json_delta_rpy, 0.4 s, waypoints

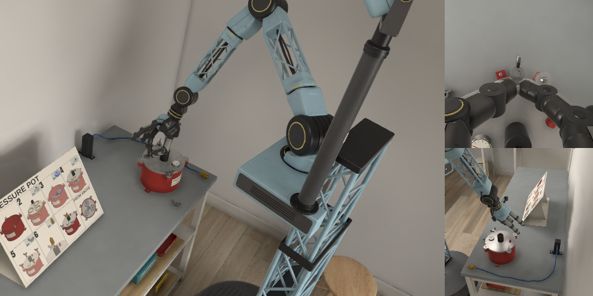R 629 105 198, 12 38 -92, 99 -14 7, 0, tips 0 -13 175, 30 96 176, 0 8 177, -30 95 176. Camera -314 1270 1355, 39 -72 -58, -77 -60 23

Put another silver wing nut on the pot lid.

{"arm": {"position": {"x": 30.5, "y": -20.9, "z": -23.3}, "rotation": {"roll": 0.1, "pitch": -0.1, "yaw": 0.0}, "thumb": {"thumb_x": 0.0, "thumb_y": 9.6, "thumb_z": -4.2}, "index": {"index_x": 0.0, "index_y": -0.3, "index_z": 0.2}, "middle": {"middle_x": 0.0, "middle_y": -15.8, "middle_z": -7.3}, "ring": {"ring_x": 0.0, "ring_y": 0.5, "ring_z": -0.5}}}
